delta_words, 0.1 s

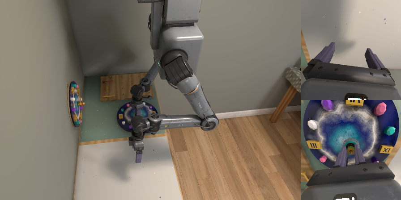R -60 1180 1041, 0 100 1, 40 1 -92, 25. L -48 1062 638, -6 98 -19, 22 -18 -96, 94. Base. Camera 1233, 2 71 70, 100 -3 0

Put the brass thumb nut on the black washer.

R down 3 tipaway 0 close 23 L right 0
